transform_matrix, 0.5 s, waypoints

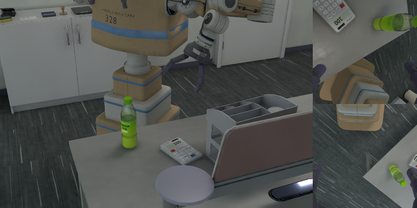R 278 56 453, 0 0 -100, 0 100 0, 126, tips 0 -74 146, 0 74 147. L 331 391 226, 28 -38 -88, 45 -76 47, 122, tips 0 70 146, 0 -69 147. Camera 1449 920 785, -77 -43 -47, -49 87 0
right matrix: -1.000 0.001 -0.004 0.278 0.001 1.000 0.003 0.056 0.004 0.003 -1.000 0.453; gripper: 0.126; thumb: 0.000 -0.074 0.146; index: 0.000 0.074 0.147
left matrix: 0.849 0.450 0.275 0.331 0.526 -0.759 -0.383 0.391 0.037 0.471 -0.882 0.226; gripper: 0.122; thumb: 0.000 0.070 0.146; index: 0.000 -0.069 0.147

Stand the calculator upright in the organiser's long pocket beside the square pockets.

right matrix: -1.000 0.019 -0.007 0.285 0.018 0.999 0.040 0.051 0.007 0.040 -0.999 0.466
left matrix: 0.694 0.656 0.296 0.382 0.720 -0.643 -0.262 0.404 0.018 0.395 -0.918 0.141
